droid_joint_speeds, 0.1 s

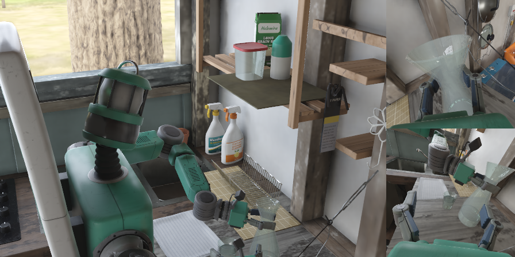R joints 90 58 60 134 93 -12 -24, 378 -77 191, 25 95 -17, 97 -26 0, 116. L joints 83 28 74 119 -13 60 100, 543 -10 201, 83 -53 -16, -54 -84 -1, 36. Torso joints 471. Base. Camera -143 -1010 1030, 35 85 -39, 92 -39 0

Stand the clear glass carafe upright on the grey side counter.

[0.00, 0.00, 0.00, -0.01, -0.01, 0.00, 0.01, 0.00, -0.01, 0.01, 0.00, -0.01, -0.02, -0.01, 0.01, 0.34, 0.000, 0.000, 0.000, 0.00]
